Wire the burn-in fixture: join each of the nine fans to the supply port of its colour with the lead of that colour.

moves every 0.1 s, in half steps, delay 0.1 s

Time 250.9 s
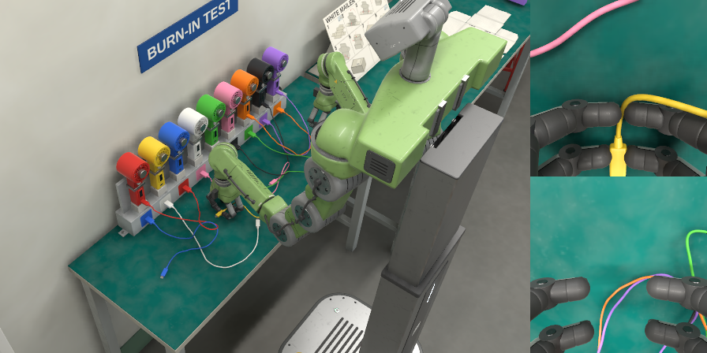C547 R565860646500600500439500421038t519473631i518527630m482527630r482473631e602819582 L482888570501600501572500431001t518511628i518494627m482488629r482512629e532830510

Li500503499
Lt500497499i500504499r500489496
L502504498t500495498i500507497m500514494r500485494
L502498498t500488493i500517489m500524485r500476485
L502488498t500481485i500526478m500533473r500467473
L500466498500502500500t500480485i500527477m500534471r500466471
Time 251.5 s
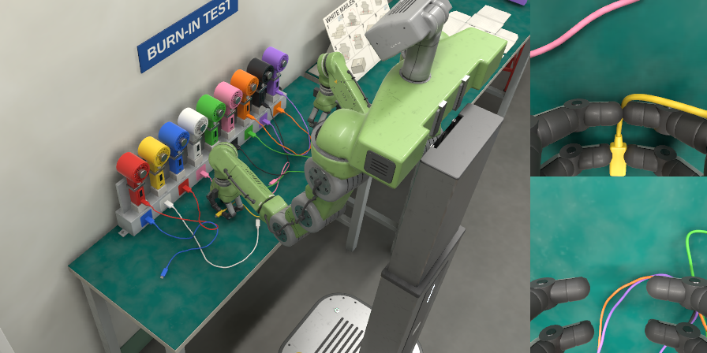C547 R565860646500600500439500421038t519473631i518527630m482527630r482473631e602819582 L483888570501600501572500431000t518509629i518495628m482488630r482512630e532830510

L499442494500508500500
L495428485497534505500t500480484i500527476m500534470r500465470
L489426476493560507500i500528475m500535470
L481436467492574512500r500464470
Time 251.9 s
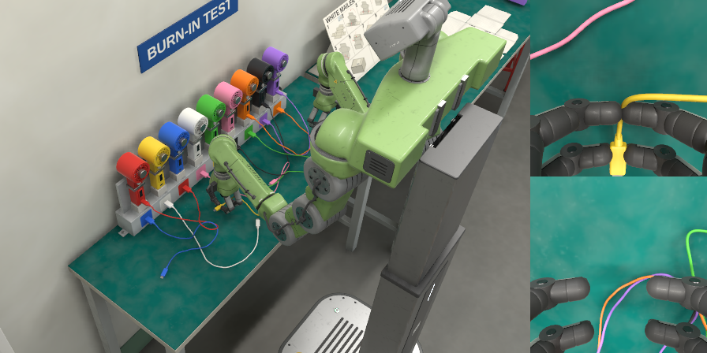C547 R565860646500600500439500421038t519473631i518527630m482527630r482473631e602819582 L482878568499600500565501424000t519508629i518495628m482488631r482512631e532829510

L476450460492580514500t500480483
L472464452494580513500m500535469r500464469
L468472449496580513500r500464468
L463478448499580515500i500528475m500536468
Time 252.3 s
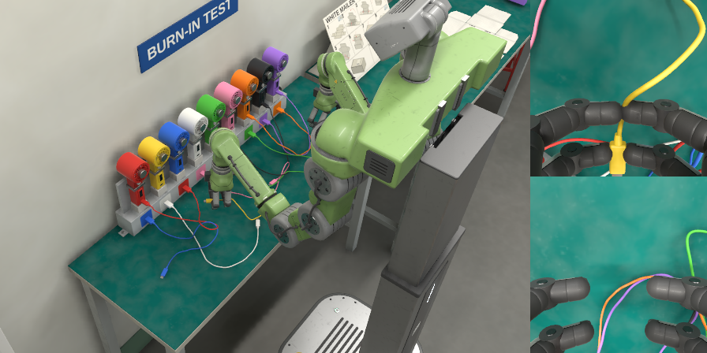C547 R565860646500600500439500421038t519473631i518527630m482527630r482473631e602819582 L477867561490599499514501401000t519508629i518495628m482488632r482512632e533828507

L456482454501580514500t499479484
L443488468503578514500
L428492488505572513500
L421500513504546509500
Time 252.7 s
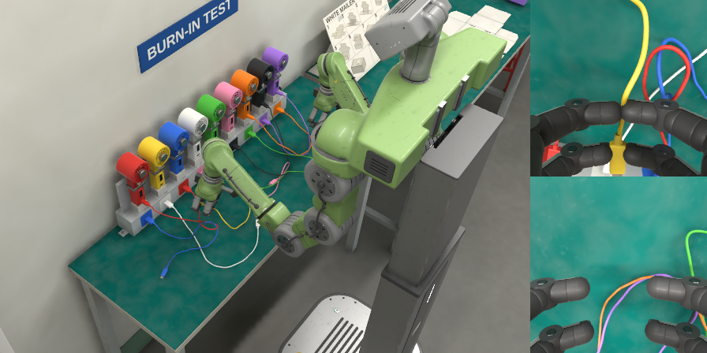C547 R565860646500600500439500421038t519473631i518527630m482527630r482473631e602819582 L465863552482598511451500413000t519508630i518494629m482488632r482512632e532829501

L421504532503520504500t499479482i500529473
L441504532
L466502523500500502500
L490500510t499479481i500530472
